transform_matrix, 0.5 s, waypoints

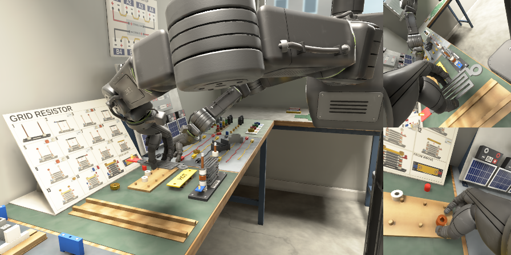R 583 -114 28, 13 31 -94, 92 -40 0, 18, tips 13 17 105, 13 59 106, 5 37 63, -9 34 55, -18 33 50. L 444 221 158, 5 0 -100, 10 99 0, 34, tips 12 -15 104, 20 -62 105, 5 -63 105, -8 -36 47, -17 -32 45. Base. Camera 133 766 378, 38 -90 -22, -92 -38 -2
right matrix: 0.374 0.918 0.134 0.583 0.862 -0.397 0.314 -0.114 0.341 -0.002 -0.940 0.028; gripper: 0.018; thumb: 0.013 0.017 0.105; index: 0.013 0.059 0.106; middle: 0.005 0.037 0.063; ring: -0.009 0.034 0.055; little: -0.018 0.033 0.050
left matrix: -0.994 0.100 0.045 0.444 0.100 0.995 -0.004 0.221 -0.046 0.001 -0.999 0.158; gripper: 0.034; thumb: 0.012 -0.015 0.104; index: 0.020 -0.062 0.105; middle: 0.005 -0.063 0.105; ring: -0.008 -0.036 0.047; little: -0.017 -0.032 0.045
base: 0.000 0.000 0.000

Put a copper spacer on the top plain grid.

right matrix: 0.373 0.918 0.136 0.584 0.862 -0.397 0.314 -0.112 0.342 0.000 -0.940 0.022; gripper: 0.005; thumb: 0.013 0.026 0.105; index: 0.014 0.048 0.106; ring: -0.009 0.034 0.056
left matrix: -0.994 0.100 0.046 0.443 0.100 0.995 -0.004 0.221 -0.046 0.001 -0.999 0.159; gripper: 0.020; thumb: 0.015 -0.040 0.097; index: 0.019 -0.050 0.102; middle: 0.004 -0.050 0.101; ring: -0.008 -0.035 0.047; little: -0.017 -0.033 0.045
